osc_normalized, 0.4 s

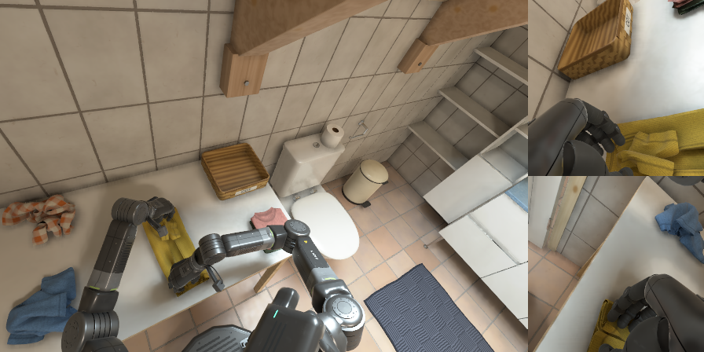R 358 53 28, 0 -13 -99, 4 99 -13, 26, tips 15 26 124, 21 67 125, 4 67 125, -12 68 122, -28 69 110. L 585 62 91, 2 4 -100, -49 87 3, 25, tips 15 -27 124, 21 -67 125, 4 -67 125, -13 -68 122, -28 -70 109. Base. Camera 108 147 994, 45 -46 -76, -48 -85 23

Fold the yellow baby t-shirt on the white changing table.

[-0.008, -0.064, 0.086, 0.080, -0.015, -0.143, 0.46, 0.000, 0.000, 0.000, 0.000, 0.000, 0.000, 0.000, 0.000, 0.000, 0.000, 0.000, 0.000, 0.000, 0.000, 0.000, -0.122, 0.148, 0.044, -0.050, -0.005, 0.081, 0.47, 0.000, 0.000, 0.000, 0.000, 0.000, 0.000, 0.000, 0.000, 0.000, 0.000, 0.000, 0.000, 0.000, 0.000, 0.000, 0.000, 0.000, 0.000]
